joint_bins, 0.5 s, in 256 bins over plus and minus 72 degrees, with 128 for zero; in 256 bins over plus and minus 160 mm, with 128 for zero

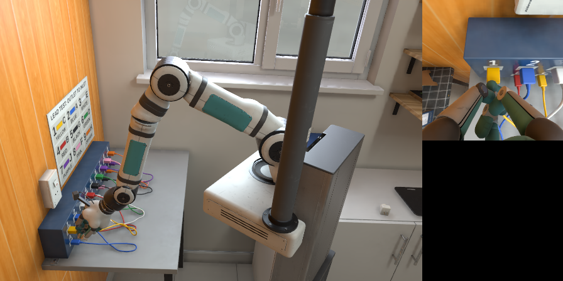R joints -37 54 110 -1 -29 144, 567 381 94, 56 42 -71, -10 -82 -56, 12, tips 0 24 107, -23 9 81, 0 8 136, 4 -8 128, -10 2 137. Torso joints 872. Base. Camera -286 824 944, 51 -71 -48, -80 -60 5

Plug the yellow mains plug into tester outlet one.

128 127 131 128 126 128 28 128 128 128 128 128 128 131 133 135 128 128 128 123 125 134 128 128 128 128
